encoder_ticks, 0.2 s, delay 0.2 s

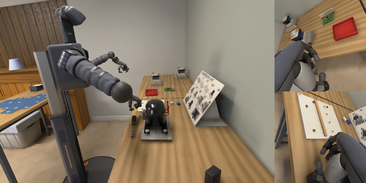R joints 59 43 -100 123 18 -60 68, 405 -73 58, 0 -1 -100, 86 51 -1, 9, tips 17 30 106, 17 65 108, 7 43 75, -10 40 66, -21 39 59. L joints -22 62 35 116 65 -73 9, 431 481 230, 0 0 -100, -100 0 0, 17, tips 17 -24 107, 17 -70 108, 6 -43 74, -10 -40 66, -21 -39 59. Torso joints 766. Base. Camera 219 -1053 538, 20 92 -32, 97 -24 -8
2716,2542,910,3446,2255,1370,2821,9,17,30,106,17,65,108,7,43,75,-10,40,66,-21,39,59,1798,2756,2448,3368,2786,1216,2149,17,17,-24,107,17,-70,108,6,-43,74,-10,-40,66,-21,-39,59,766,0,0,2048

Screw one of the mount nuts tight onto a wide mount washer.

2777,2482,878,3366,2361,1493,2671,10,17,30,106,17,65,108,7,43,75,-10,40,66,-21,39,60,1798,2757,2449,3367,2787,1215,2148,17,17,-24,107,17,-70,108,6,-43,74,-10,-41,66,-21,-39,59,766,0,0,2048
